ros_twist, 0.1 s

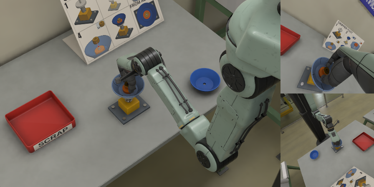R 556 -154 149, 0 1 -100, 87 -49 0, 20, tips 19 29 149, 20 83 150, 8 53 88, -13 48 80. Base. Camera -127 683 1442, 37 -50 -78, -81 -59 -1

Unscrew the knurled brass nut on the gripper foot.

twist: {linear: {x: -0.004, y: -0.002, z: 0.002}, angular: {x: -0.04, y: -0.01, z: -1.20}}
gripper: {position: 0.020}
thumb: {thumb_x: 0.000, thumb_y: 0.000, thumb_z: 0.000}
index: {index_x: 0.000, index_y: 0.000, index_z: 0.000}
middle: {middle_x: 0.000, middle_y: 0.000, middle_z: 0.000}
ring: {ring_x: 0.000, ring_y: 0.000, ring_z: 0.000}
cmd_vel: {linear: {x: 0.000, y: 0.000}, angular: {z: 0.00}}
